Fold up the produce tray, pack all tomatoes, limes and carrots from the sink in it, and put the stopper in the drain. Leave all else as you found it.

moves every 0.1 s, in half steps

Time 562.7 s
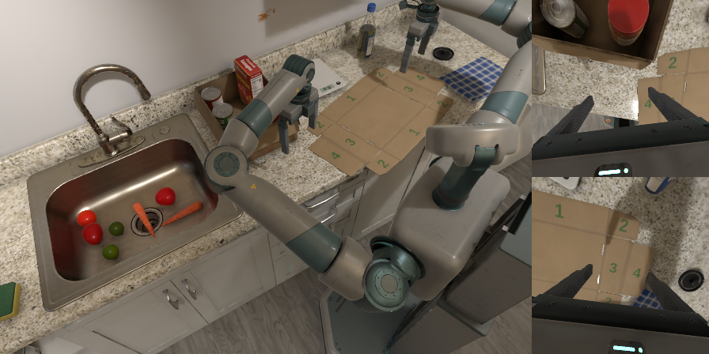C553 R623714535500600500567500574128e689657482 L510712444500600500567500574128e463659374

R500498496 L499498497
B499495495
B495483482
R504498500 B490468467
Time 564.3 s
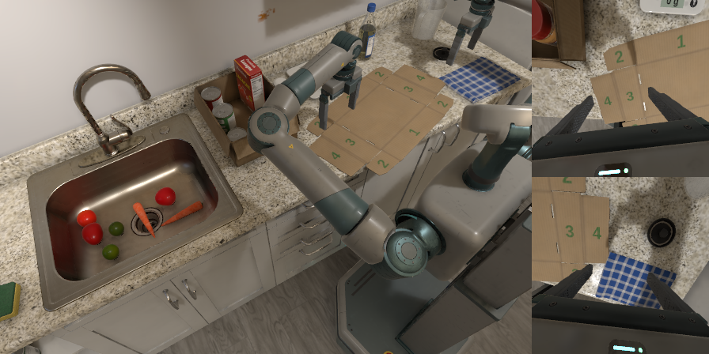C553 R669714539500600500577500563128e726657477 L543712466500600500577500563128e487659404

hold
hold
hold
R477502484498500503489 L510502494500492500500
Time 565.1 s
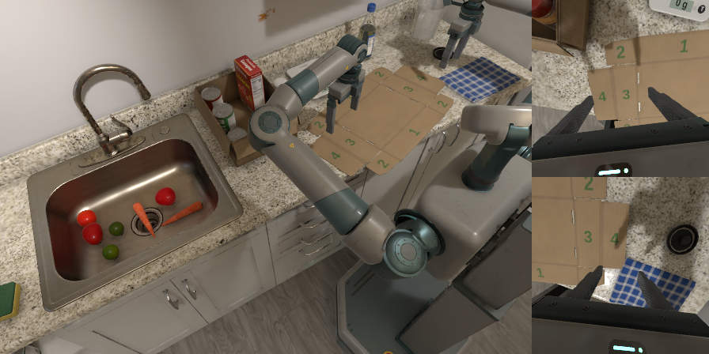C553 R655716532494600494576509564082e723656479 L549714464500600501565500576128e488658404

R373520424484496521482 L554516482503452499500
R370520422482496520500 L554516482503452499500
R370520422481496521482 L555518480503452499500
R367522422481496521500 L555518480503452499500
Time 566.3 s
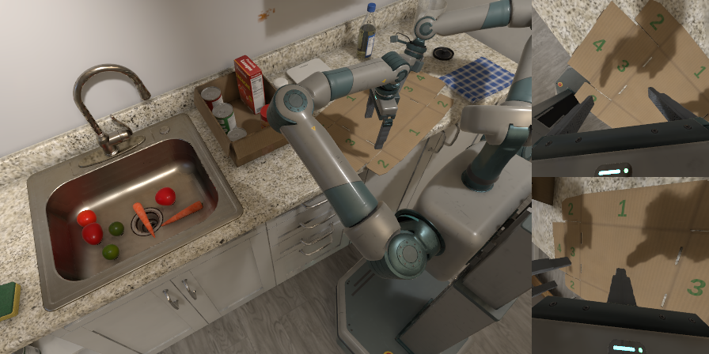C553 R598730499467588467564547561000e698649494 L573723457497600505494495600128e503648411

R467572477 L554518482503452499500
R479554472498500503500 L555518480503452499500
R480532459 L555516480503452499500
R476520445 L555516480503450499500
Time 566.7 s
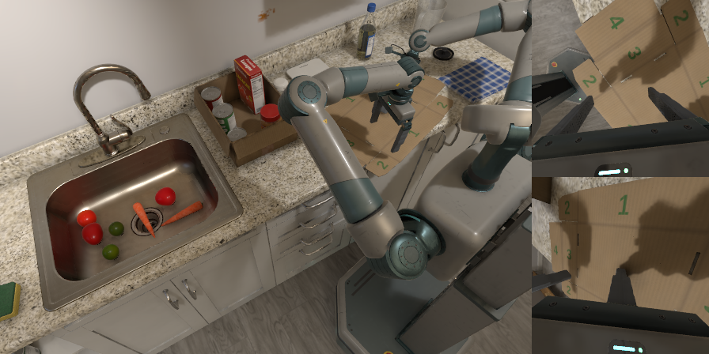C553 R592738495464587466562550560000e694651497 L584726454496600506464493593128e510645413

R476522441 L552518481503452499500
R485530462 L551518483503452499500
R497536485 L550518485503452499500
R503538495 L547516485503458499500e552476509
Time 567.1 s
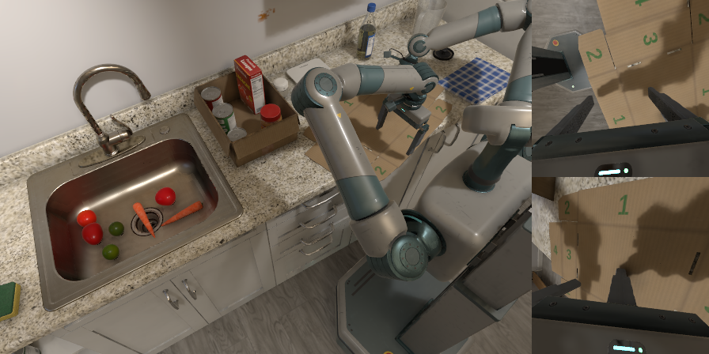C553 R590739490463586466562550560000e692649497 L592730452494600506441492580128e519641416

L536512488503466499500e544480507
L523508492503478499500
hold
hold
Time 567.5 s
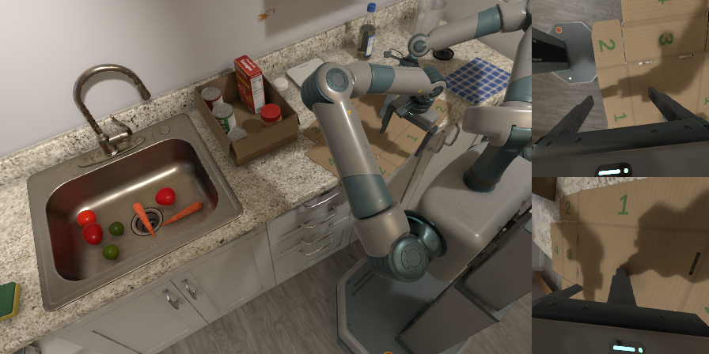C553 R590739490463586465562551560000e692650498 L596731450494600506431491572128e524639417

hold
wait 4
L497496501
hold
hold
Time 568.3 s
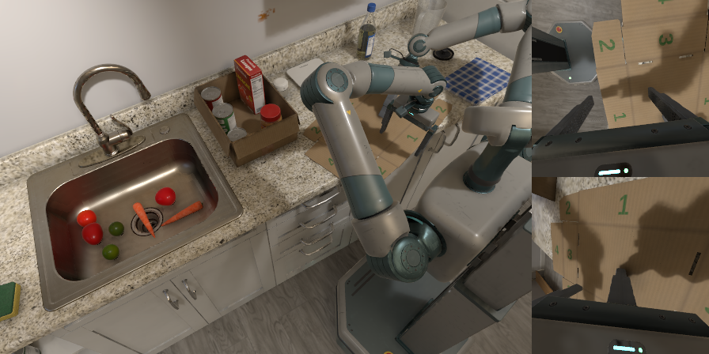C553 R590739490463586465561551560000e693651498 L596731450494600506431491572128e524639417

hold
hold
R502536497 L496520502
R504532498 L495540504
L495552504
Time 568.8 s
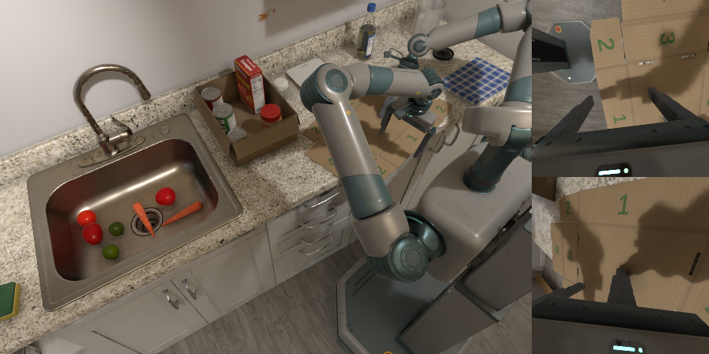C553 R590738490463586465562552560000e693651498 L595734451494600506431491572128e524640418

L495546504
L492530507
L486516513
L481506517
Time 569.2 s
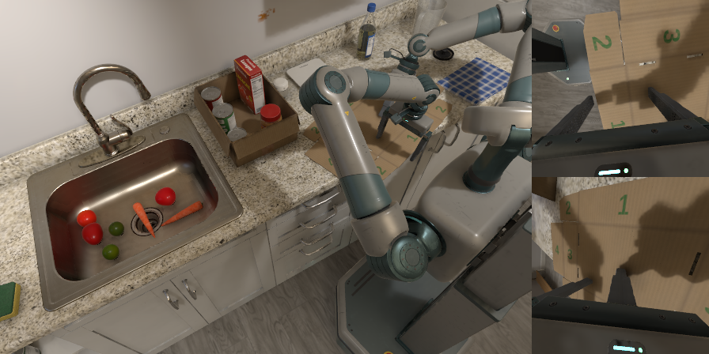C553 R590738490462586464561552560000e693651498 L594739452494600506431491572128e524643419

L480500519
L485494514
L491490508
L491484508
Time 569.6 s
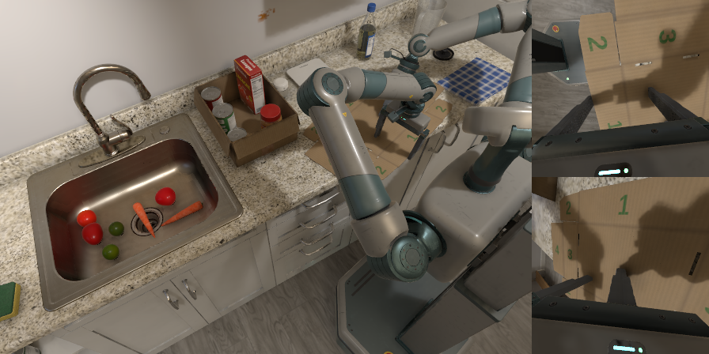C553 R590738490462586465561552560000e693651498 L593739453494600506431492572128e522644419

L491478508
L489470512
L488462514
L482456520
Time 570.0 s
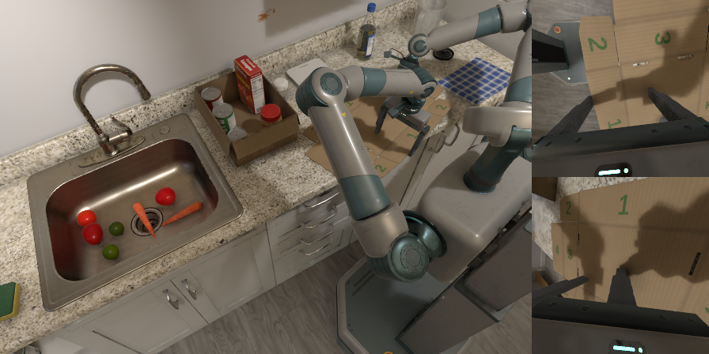C553 R590738490462586465561552560000e693651498 L592734454495600505431493572128e521643418

L477448524
L467442534
L457440544
L445450556
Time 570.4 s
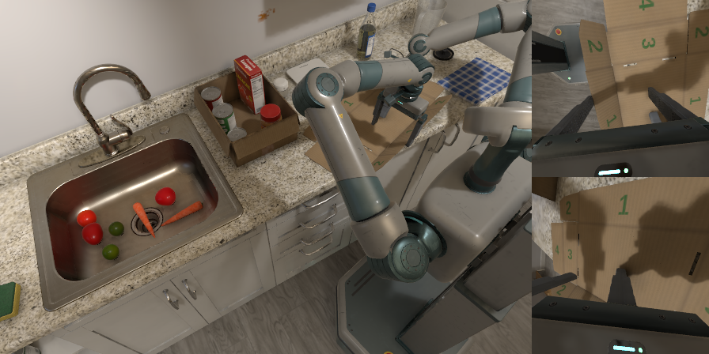C553 R590738490462586465561552560000e693651498 L588725458495600505431493572128e519641416

L436464565
L430484571
L429502573e479516500
L431520569e481524505
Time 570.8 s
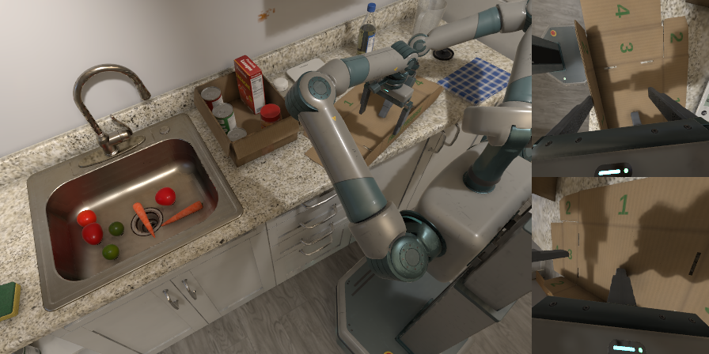C553 R590738490462586465561552560000e693651498 L580722467495600505431493572128e515643415

L437536563e483530509
L447550553
L461558540
L474560526
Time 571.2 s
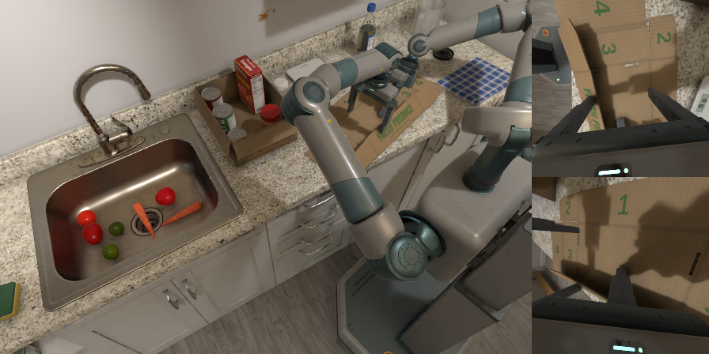C553 R590738490462586464561552560000e693651498 L571728475495600505431493572128e512648417

L483556518
L485552514
hold
L491540508
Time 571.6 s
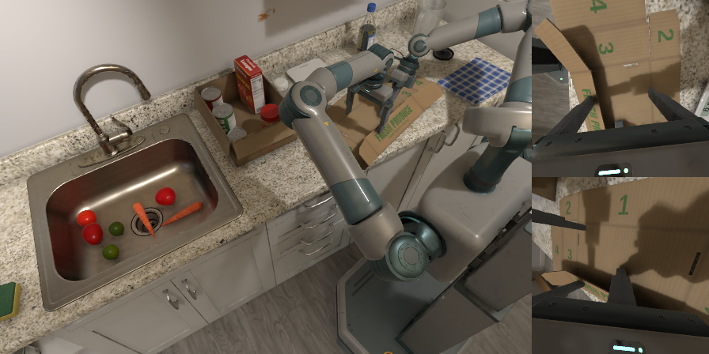C553 R590738490462586465561551560000e693651498 L570731477499600502431498572128e510652418

hold
hold
hold
hold
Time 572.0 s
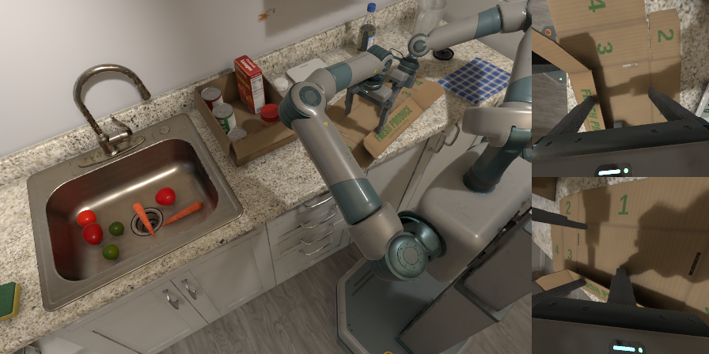C553 R590738490462586465561552560000e693651498 L570732477498600502431497572128e510653418

hold
hold
hold
hold
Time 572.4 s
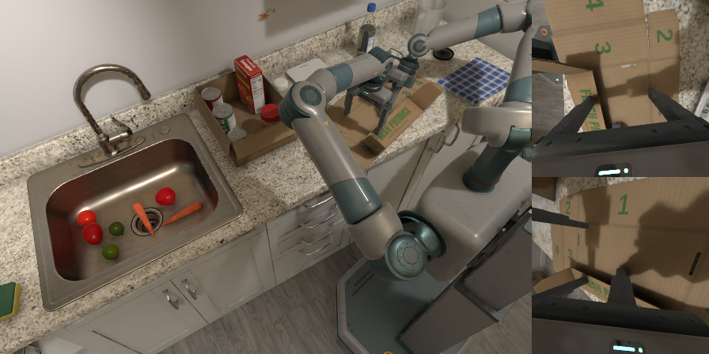C553 R590738490463586465562552560000e693651498 L569733478496600504431495572127e510652418

L484506516502500504500
R503534499 L467494534500500500500
L441476559497500498500
L420464581496500495500
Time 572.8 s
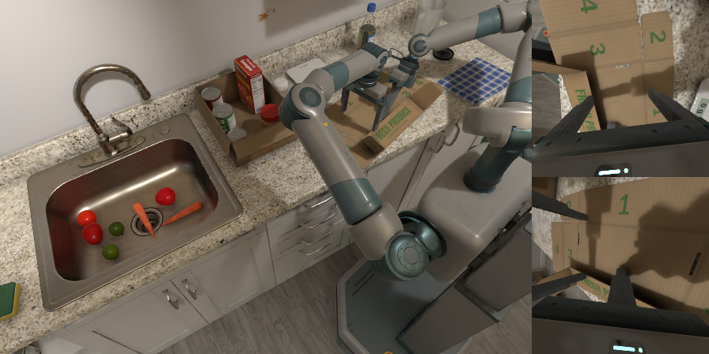C553 R590738490462586465561552560000e693651498 L566732481498600502431497572128e510654419

L410470589494500494500
L418488584493500492500
L440528562494500494500
L459564539
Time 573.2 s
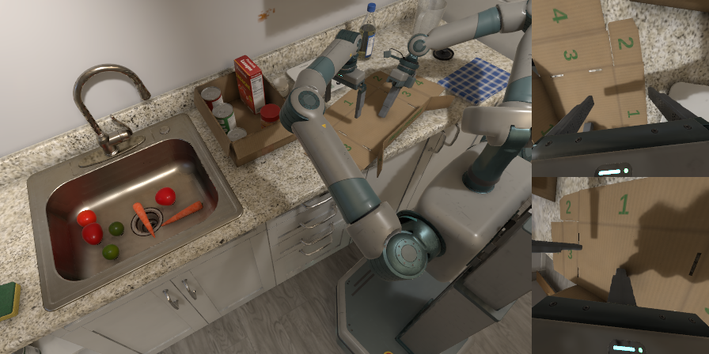C553 R590738490462586464562552559000e693651498 L552730495503600497431504572128e510660422

L483574518498500499500
L494562506
L505536496
L512518486
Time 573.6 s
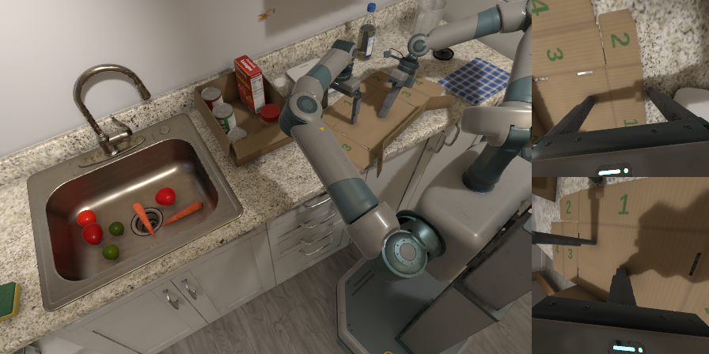C553 R590738490462586464562552559000e693651498 L551739497503600497431505572128e510667424

L517508482
L520504477e498492496
L517498482e499492497
L511490488e501494498
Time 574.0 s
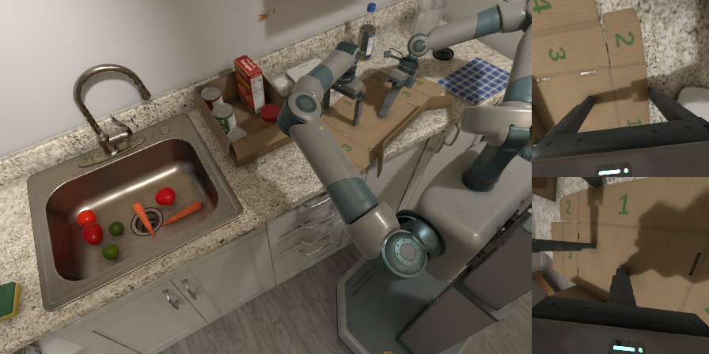C553 R590738490463586464561552559000e693651498 L553739495502600498431502572128e509665423

L511482488e503492499
L513474489
L514468487
L517462487
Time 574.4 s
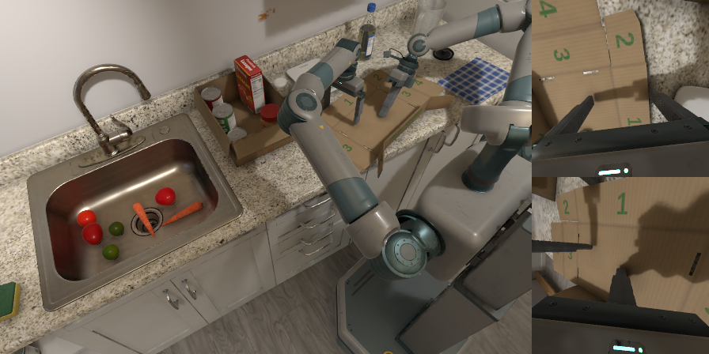C553 R590738490463586464561552560000e693651498 L553736494502600498431502572128e509663422

L520456481
L525450475
L536446465
L541446459
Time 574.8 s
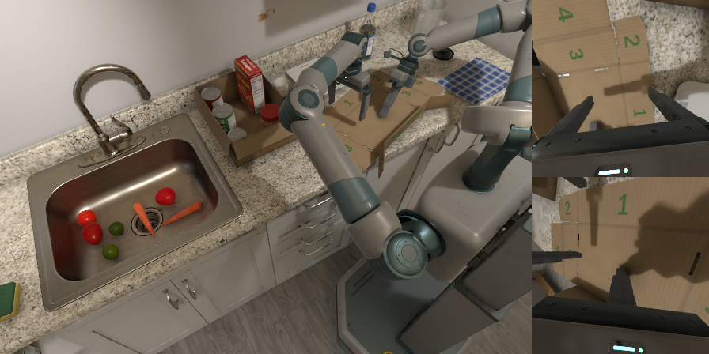C553 R590738490462586464561552560000e693651498 L557729491502600497431503572128e510658421

L544454454
L551466446
L560482438
L563498432
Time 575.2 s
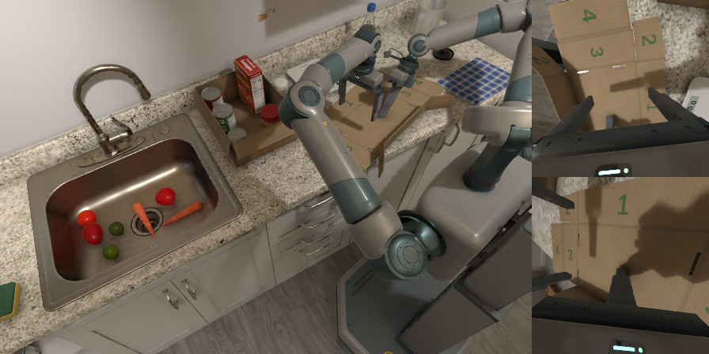C553 R590738490462586464561552560000e693651498 L566723481503600497431504572128e510653418

L561518436
L557534440e504492498
L545548452
L535556462
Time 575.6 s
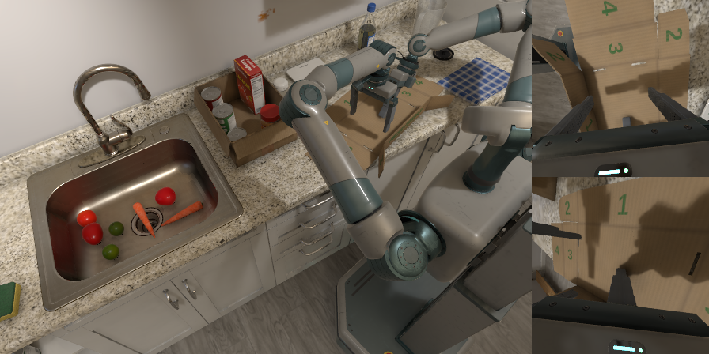C553 R590738490462586464561552560000e693651498 L574728472503600497431504572128e510651417

L523556476
L512550486
L506534494
hold
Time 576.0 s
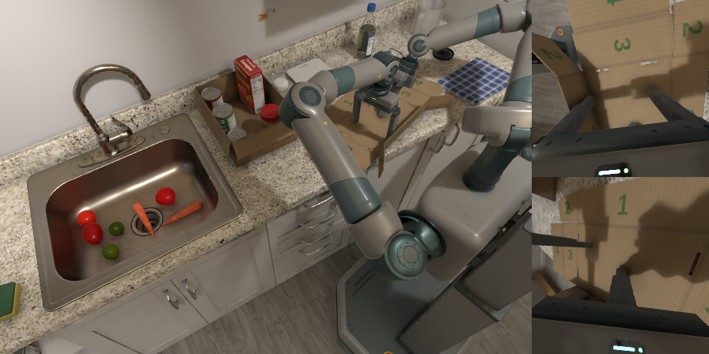C553 R590738490463586464561552560000e693651498 L577735470503600497431504572128e510654419

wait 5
L498502499
hold
hold
hold
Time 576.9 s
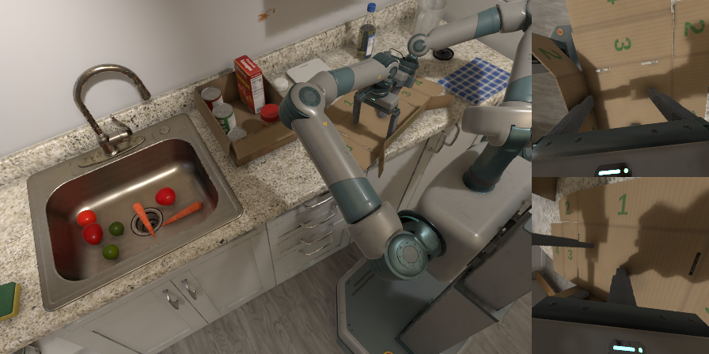C553 R590738490463586464561552560000e693651498 L577736470503600497431504572128e510654419

L480496519498500496500
L460490542494500494500
L434482568492500491500
L418478584488500489500
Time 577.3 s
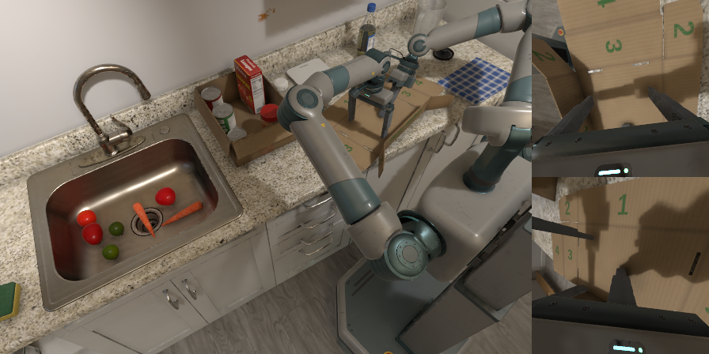C553 R590738490463586464561552560000e693651498 L572735475505600494431508572128e509657419

L407474595488500489500
L404478597486500488500
L409494591486500485500
L421514579486500485500
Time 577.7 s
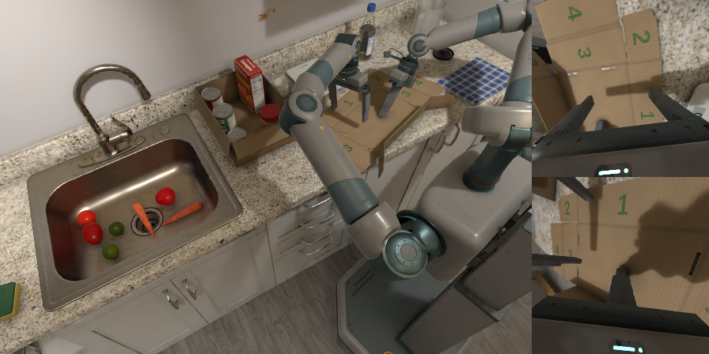C553 R590738490463586464561552560000e693651498 L557731490513598486432519571128e510665424

L447532553488500489500
L474538526
L497530501
L511518488
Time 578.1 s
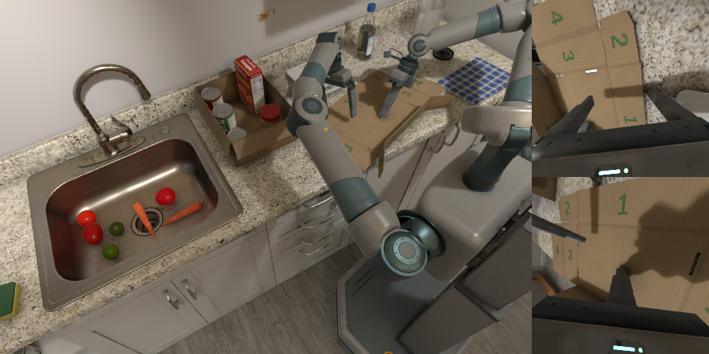C553 R590738490462586464561552560000e693651498 L551735497518597481433526570128e514672428

L518514480
L523510476
L522508478
L517508482
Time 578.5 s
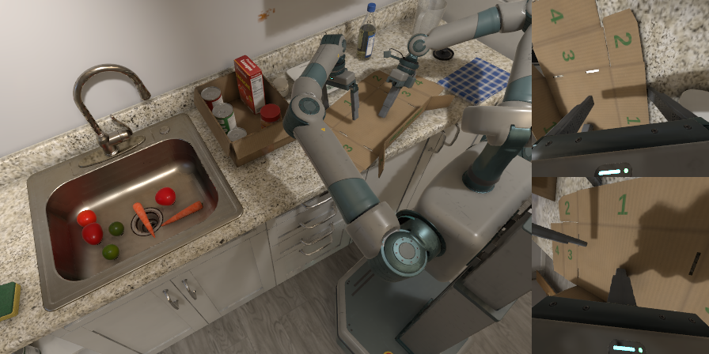C553 R590738490463586464561552560000e693651498 L552736495516597484433523570128e512671427

L511508488
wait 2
L511504488
L514502487
L515494486
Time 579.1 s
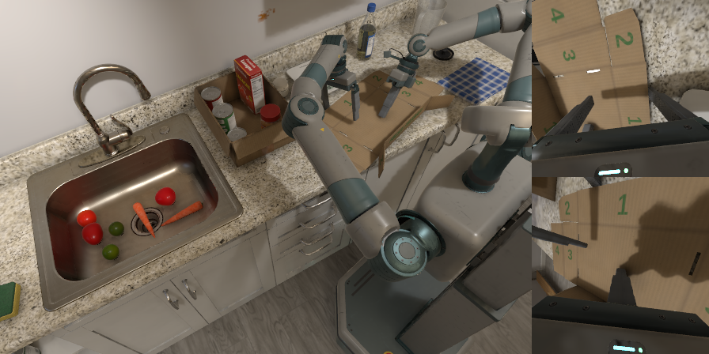C553 R590738490463586464561552560000e693651498 L553736495515598484432522570128e511670426

L515486486
L515474486
L518466485
L520458481e510472494
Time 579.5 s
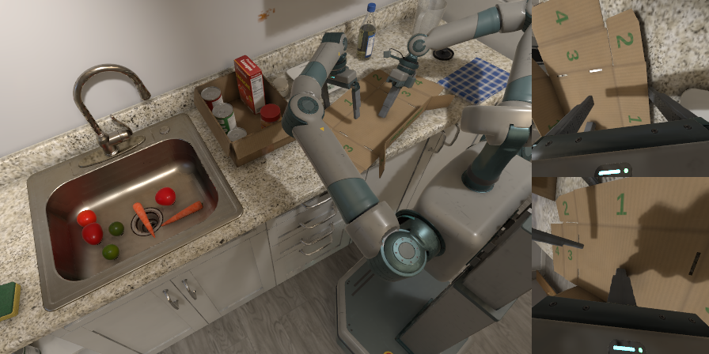C553 R590738490463586464561552560000e693651498 L553733494516597484432523570128e512669426

L525452475498500499500e507466492
L535448467502502501500
L545446457502502504500
L557458445504502505500
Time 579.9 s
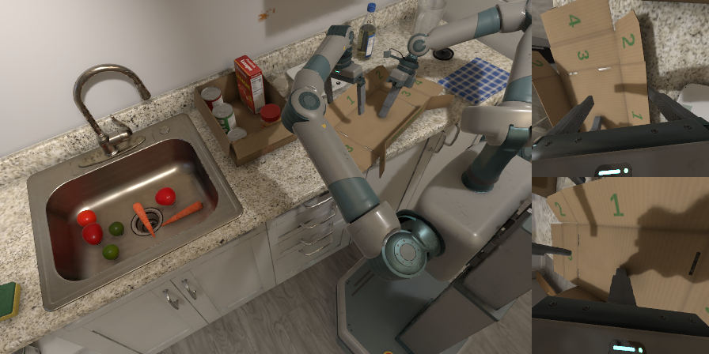C553 R590738490463586464561552560000e693651498 L555726492514598485432520570128e512661423

L566472436506502506500
L573494428508502507500
L575512425508502509500
L569530427507500508500
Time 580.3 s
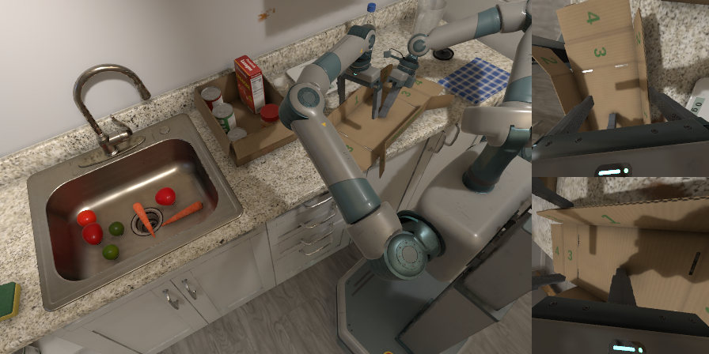C553 R590738490463586464561552560000e693651498 L566721481508599492431511571128e510654419

L563544432508500507500
L552558444504500505500
L540566458502500504500e504504505
L526564471
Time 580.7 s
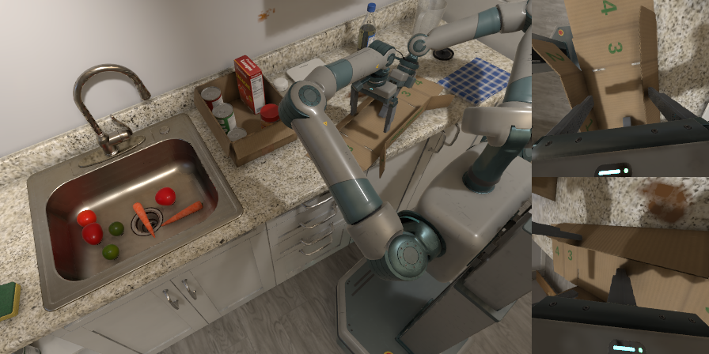C553 R590738490462586464561552560000e693651498 L575728472503600497430504572128e510651417

L516560479
L512552484495502497500
hold
L507540488
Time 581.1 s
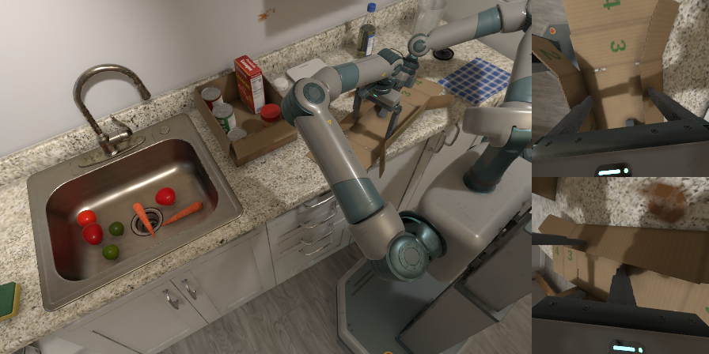C553 R590738490462586465561552560000e693651498 L576731471499600502430497572128e512649417

hold
hold
L505532491
hold
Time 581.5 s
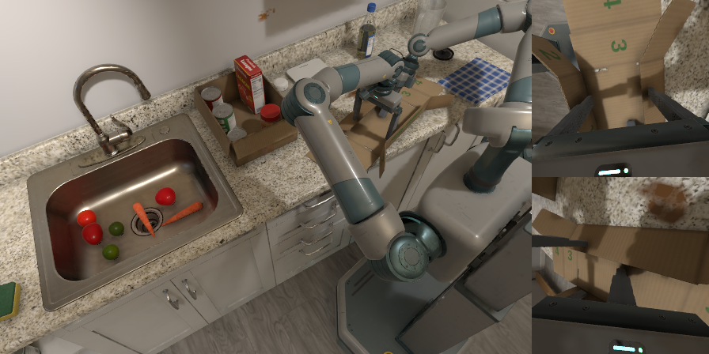C553 R590738490462586465561552560000e693651498 L576732471498600503431497572128e512649418

hold
hold
hold
hold
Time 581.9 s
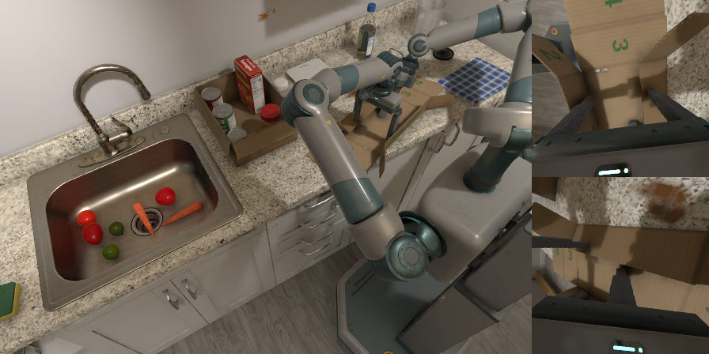C553 R590738490462586465561552560000e693651498 L577734470500600501431499572128e512651418

hold
hold
hold
hold
